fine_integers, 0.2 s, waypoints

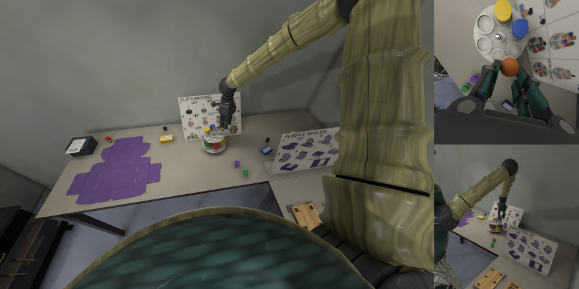R 758 -191 211, 0 0 -100, 79 -62 0, 33. Base. Camera 126 -16 781, 64 -13 -76, -19 -98 0
75824,-19148,21056,-28207,-13759,48,3303,0,0,0

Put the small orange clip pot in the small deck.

77961,-18274,19924,-27446,-15215,51,2902,-22,0,-4
